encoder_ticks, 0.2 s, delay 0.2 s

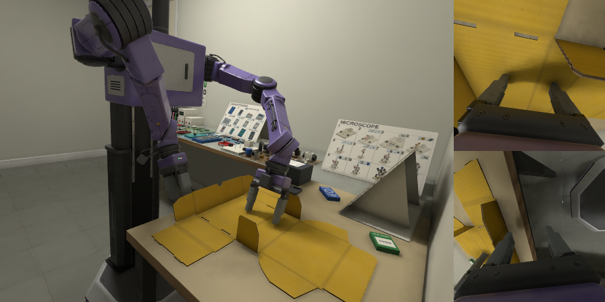R joints 100 16 32 132 -129 -73 76, 326 -117 784, 42 1 -91, -90 10 -42, 65. L joints 78 12 67 61 -57 -58 -37, 551 1 768, -2 -31 -95, 100 -8 0, 85. Torso joints 781. Base. Camera 829 -576 1106, -58 78 -25, 78 61 9
3189,2233,2414,3555,577,1219,2914,65,2931,2180,2808,2742,1398,1389,1632,85,781,0,0,2048

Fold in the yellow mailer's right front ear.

3226,2285,2342,3583,531,1256,2882,65,2922,2176,2808,2732,1397,1393,1623,85,781,0,0,2048
